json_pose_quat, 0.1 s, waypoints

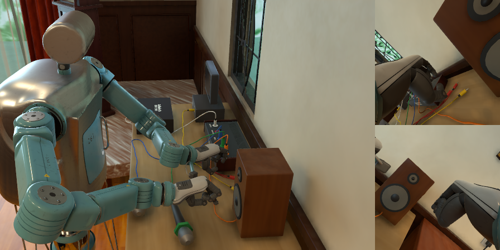R 541 -234 195, 65 17 -74, 72 19 67, 0, tips 21 44 81, 17 48 125, 6 44 74. L 567 45 131, 45 31 -84, -65 -53 -54, 11, tips 17 -28 107, 18 -66 107, 6 -43 74. Base. Camera 501 -1058 862, -4 89 -46, 100 5 1
{"right": {"position": [0.541, -0.234, 0.195], "rotation": [0.219, 0.570, 0.739, 0.284], "gripper": 0.000, "thumb": [0.021, 0.044, 0.081], "index": [0.017, 0.048, 0.125], "middle": [0.006, 0.044, 0.074]}, "left": {"position": [0.567, 0.045, 0.131], "rotation": [0.246, -0.863, 0.419, -0.139], "gripper": 0.011, "thumb": [0.017, -0.028, 0.107], "index": [0.018, -0.066, 0.107], "middle": [0.006, -0.043, 0.074]}, "base": [0.000, 0.000, 0.000]}

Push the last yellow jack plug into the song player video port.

{"right": {"position": [0.540, -0.233, 0.194], "index": [0.017, 0.047, 0.125]}, "left": {"position": [0.595, 0.067, 0.081], "rotation": [0.069, -0.894, 0.434, -0.091], "thumb": [0.017, -0.029, 0.107]}, "base": [0.000, -0.001, 0.001]}
